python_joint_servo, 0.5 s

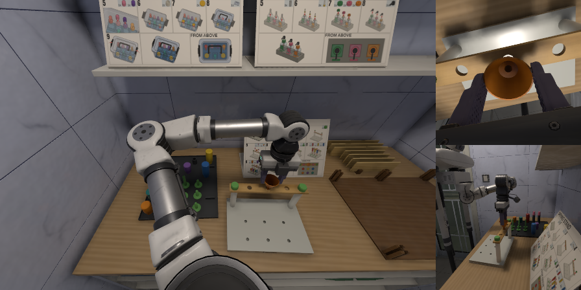R joints -34 101 78 123 74 94 91, 577 -193 205, -1 0 -100, -4 -100 0, 51. Torso joints 639. Base. Camera 255 -1 640, 76 -1 -65, -1 -100 0
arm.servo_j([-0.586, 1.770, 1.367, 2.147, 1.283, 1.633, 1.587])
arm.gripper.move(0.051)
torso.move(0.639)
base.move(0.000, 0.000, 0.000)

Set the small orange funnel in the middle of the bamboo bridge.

arm.servo_j([-0.586, 1.756, 1.392, 2.158, 1.309, 1.618, 1.583])
arm.gripper.move(0.044)
